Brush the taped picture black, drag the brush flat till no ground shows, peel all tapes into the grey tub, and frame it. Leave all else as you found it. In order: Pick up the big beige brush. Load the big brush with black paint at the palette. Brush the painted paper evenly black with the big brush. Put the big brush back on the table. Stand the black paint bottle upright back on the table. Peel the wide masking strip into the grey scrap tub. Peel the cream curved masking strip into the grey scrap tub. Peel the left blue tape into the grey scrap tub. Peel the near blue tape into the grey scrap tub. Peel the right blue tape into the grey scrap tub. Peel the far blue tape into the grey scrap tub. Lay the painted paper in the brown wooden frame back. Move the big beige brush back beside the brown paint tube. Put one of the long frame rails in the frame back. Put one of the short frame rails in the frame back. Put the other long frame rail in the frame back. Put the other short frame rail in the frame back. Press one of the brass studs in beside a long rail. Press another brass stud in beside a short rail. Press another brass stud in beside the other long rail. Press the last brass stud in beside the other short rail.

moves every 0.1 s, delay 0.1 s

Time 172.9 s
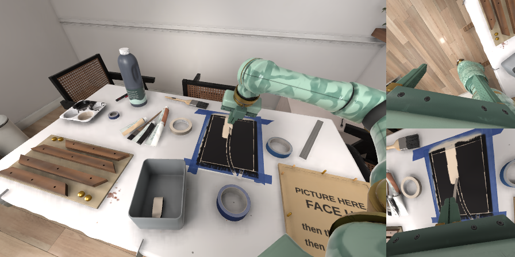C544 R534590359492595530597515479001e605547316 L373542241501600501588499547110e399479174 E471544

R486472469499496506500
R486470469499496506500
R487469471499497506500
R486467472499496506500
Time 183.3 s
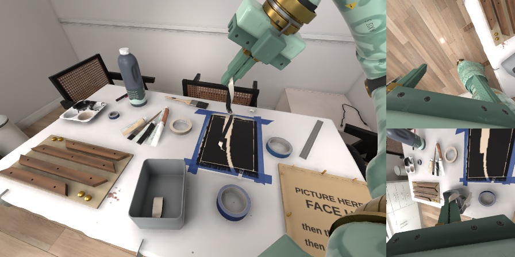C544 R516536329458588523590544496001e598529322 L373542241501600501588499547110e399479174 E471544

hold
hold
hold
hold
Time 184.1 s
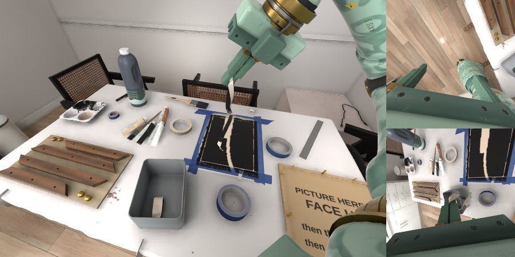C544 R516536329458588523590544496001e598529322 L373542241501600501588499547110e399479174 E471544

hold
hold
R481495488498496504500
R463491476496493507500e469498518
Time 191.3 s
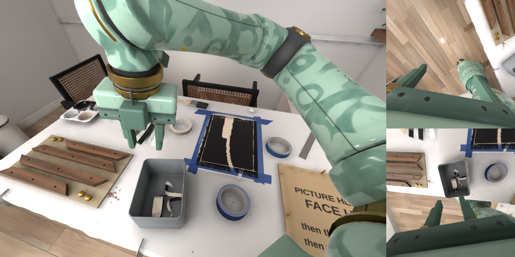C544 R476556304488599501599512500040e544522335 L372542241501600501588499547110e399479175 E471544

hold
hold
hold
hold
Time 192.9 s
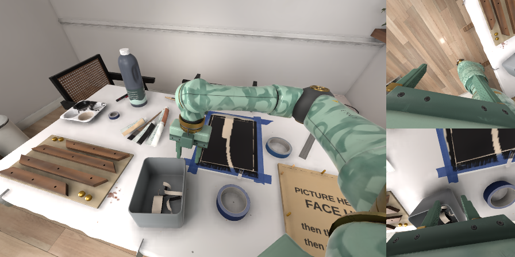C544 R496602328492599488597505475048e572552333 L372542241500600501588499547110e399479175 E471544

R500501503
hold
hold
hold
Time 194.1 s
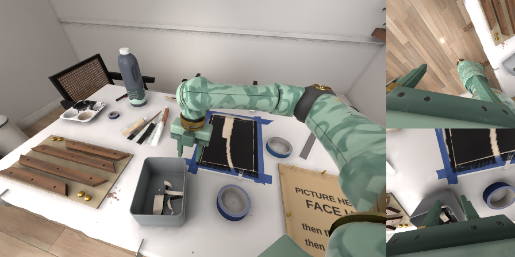C544 R497601329493599489597504474047e573550332 L373542241501600501588499547110e399479174 E471544

R507518505508501492500
R505526502505500495500
R503527499
R501517498
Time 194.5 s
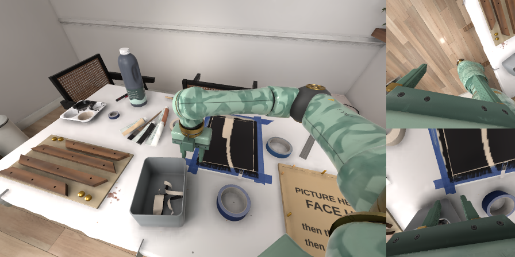C544 R500608331503600499597497474047e571552332 L373542241501600501588499547110e399479174 E471544

hold
hold
hold
R501499500
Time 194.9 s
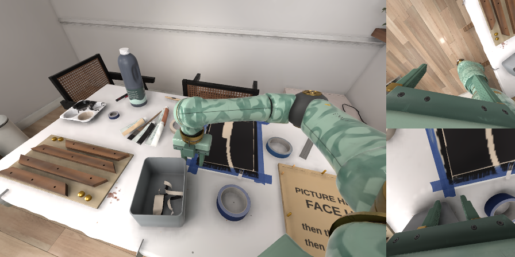C544 R500613331503600499597497474047e571554331 L373542241501600501588499547110e399479174 E471544

hold
R500511501499500500500
R499529502497500501500
R499533501
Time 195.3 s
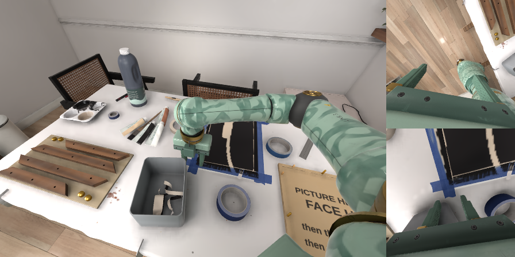C544 R500615331503600498597497474047e571556331 L373542241501600501588499547110e399479174 E471544

R500525500502500500500
R501513499
R500504499502500500500
hold
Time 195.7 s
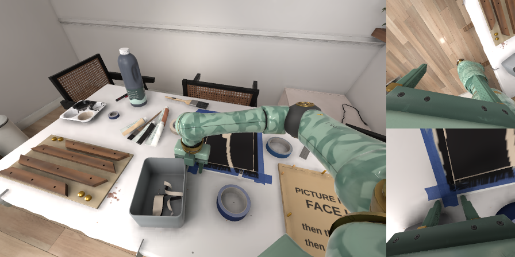C544 R500625332502600498597497474047e570562329 L373542241501600501588499547110e399479174 E471544

hold
R500502499500500500500
R500502499500500501460
R500502499500500501460
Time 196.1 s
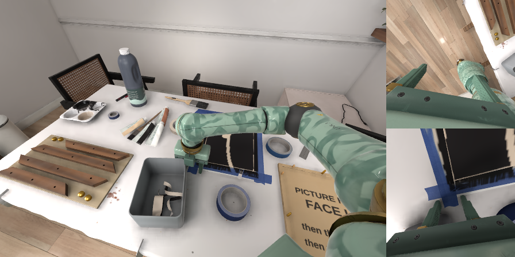C544 R500626332502600500597498474047e570562329 L373542241501600501588499547110e399479174 E471544

R500502500500500501468
hold
hold
hold
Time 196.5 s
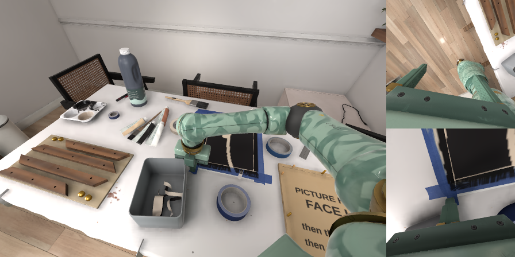C544 R500625332501600500597499474000e571562329 L373542241501600501588499547110e399479174 E471544

hold
hold
hold
hold
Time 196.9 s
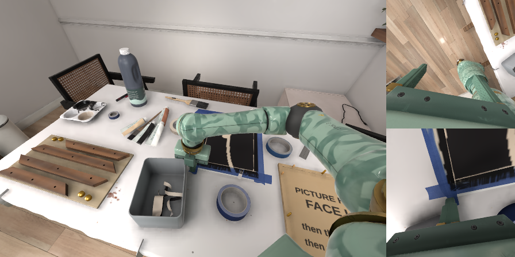C544 R500625332501600500597499474000e571562329 L373542241501600501588499547110e399479174 E471544

R502497500
R502493500500500501540
R501494500500500501540
R500497499500500500540
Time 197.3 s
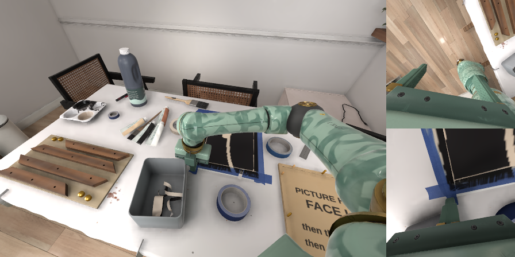C544 R500624331500600500597500474000e572561329 L373542241501600501588499547110e399479174 E471544

R500499500500500500521
hold
hold
hold
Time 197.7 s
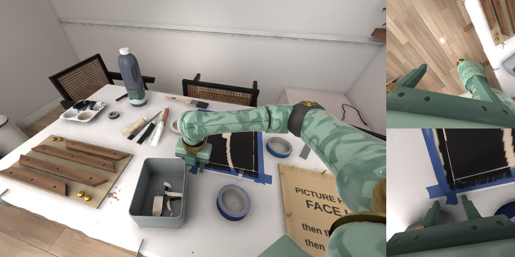C544 R500623332500600500597500474052e572561329 L373542241501600501588499547110e399479174 E471544

hold
hold
hold
R501501499
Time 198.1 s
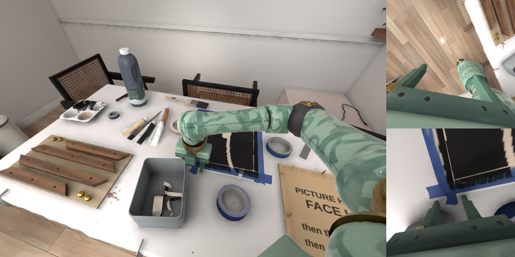C544 R500623332500600500597500474052e572561329 L373542241501600501588499547110e399479174 E471544

R501504499
R501506499
R501506499
R500504499
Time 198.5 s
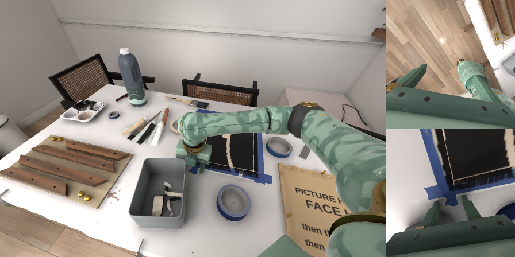C544 R500625331500600500597500474052e572562329 L373542241501600501588499547110e399479174 E471544

hold
R500503499500500501487
hold
hold
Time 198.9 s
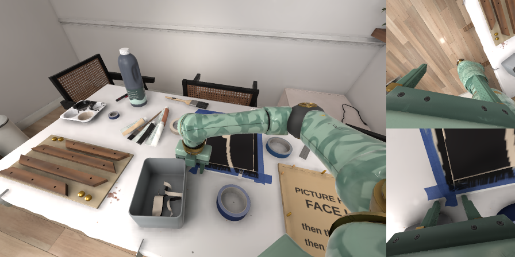C544 R501625331501600500597499474042e572562329 L373542241501600501588499547110e399479174 E471544

R499503500
R499503500500500501461
hold
hold
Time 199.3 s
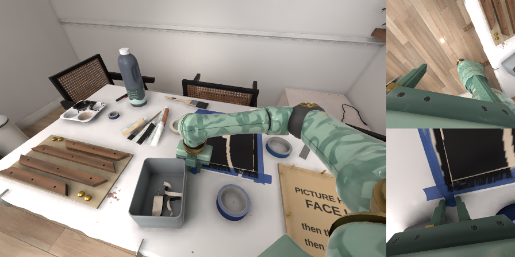C544 R501625332501600500597500474009e572562329 L373542241501600501588499547110e399479174 E471544

hold
hold
hold
hold
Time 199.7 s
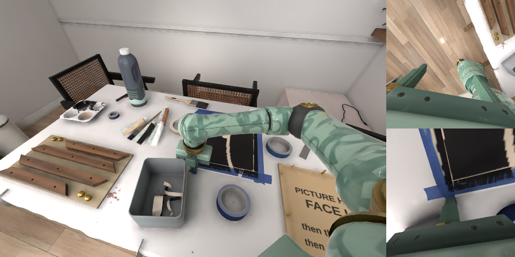C544 R500625332500600501597500474000e572562329 L373542241501600501588499547110e399479174 E471544

hold
R498498498499500500500
R497494497499500500540
R498494497500500500540
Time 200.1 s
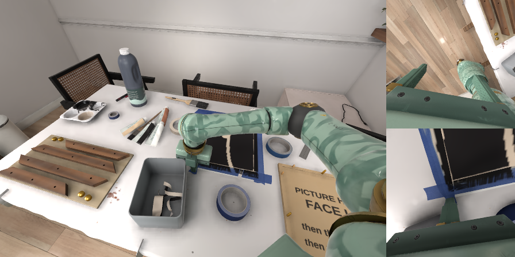C544 R500625331500600500597500474000e572561329 L373542241501600501588499547110e399479174 E471544

R500497498500500500540
R500499499500500500519
hold
hold
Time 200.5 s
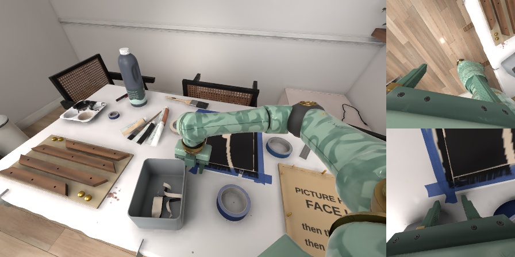C544 R500624330500600500597500474050e571561329 L373542241501600501588499547110e399479174 E471544

hold
R500501499e501505497
R499503498500500501500e500506497
R499506498
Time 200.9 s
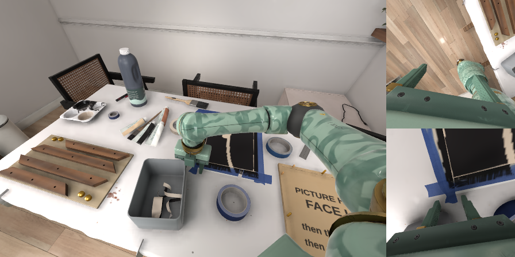C544 R499624330500600500597500474050e571563329 L372542241501600501588499547110e399479174 E471544

R500506499
hold
R501502500500500500460
R501502500500500500460
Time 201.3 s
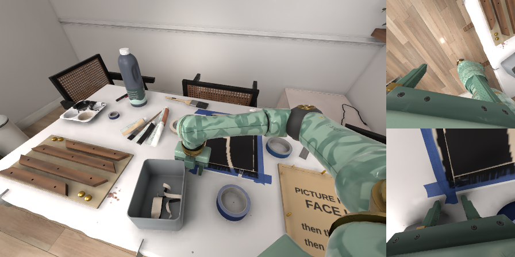C544 R499626330500600500597500474050e571563328 L373542241501600501588499547110e399479174 E471544

R499502500500500500464
hold
hold
hold
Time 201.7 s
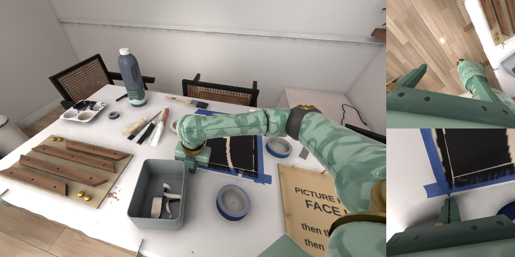C544 R499626330501600500597499474002e571563329 L373542241501600501588499547110e399479174 E471544

hold
hold
hold
hold
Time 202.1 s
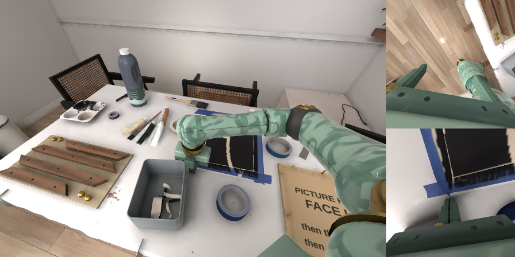C544 R499626330500600500597500474002e571563329 L373542241501600501588499547110e399479174 E471544

hold
R500494501494500502500
R501487505488500503500
R504483513490500502500
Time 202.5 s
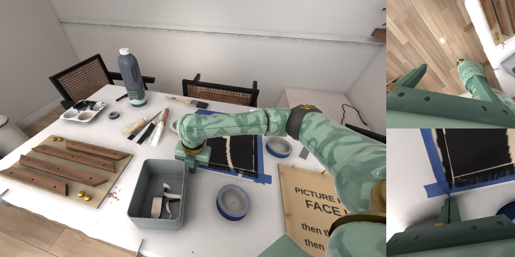C544 R500625330499600497597500474002e572563328 L373542241501600501588499547110e399479174 E471544

R506482522495500501500
R507483528498500501500
R507485529
R505491518
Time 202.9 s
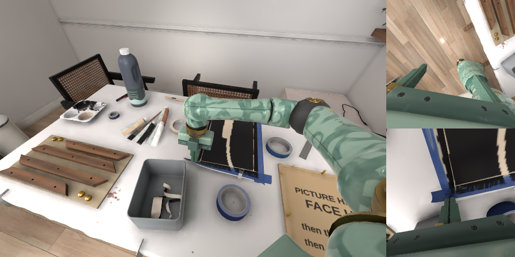C544 R502618339497599486597499474002e573558330 L373542241501600501588499547110e399479174 E471544

hold
hold
hold
hold
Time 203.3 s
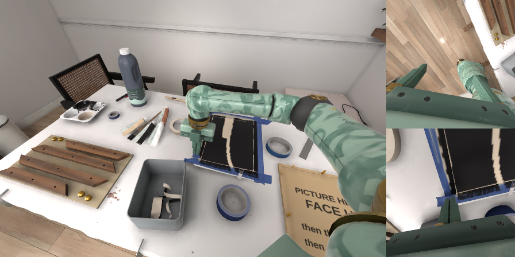C544 R503615344497599486597499474002e574557330 L373542241501600501588499547110e399479174 E471544

hold
hold
hold
hold
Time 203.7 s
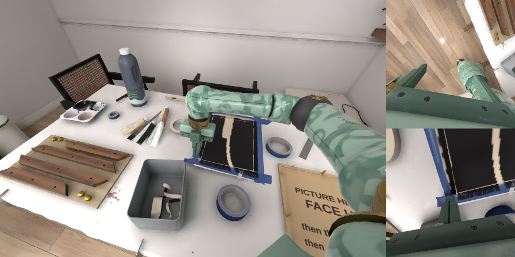C544 R503616344497599486597499474002e574557330 L373542241501600501588499547110e399479174 E471544

R505491516502500501500
R509482533504499501500
R510479538504499501500
R510478538505499502500
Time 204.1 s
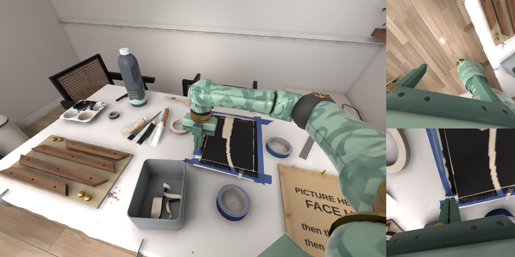C544 R505611353496599489597501475002e574553331 L373542241501600501588499547110e399479174 E471544

R511478538506498502500
R510477537506498502500
R509476536507498503500
R510475536508498503500
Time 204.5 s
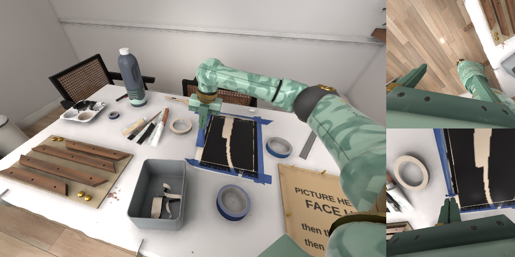C544 R510601370493600497597506478002e574549332 L373542241501600501588499547110e399479174 E471544

R510473535509498503500
R509472533509498503500
R508471533509497503500
R507469531509497503500
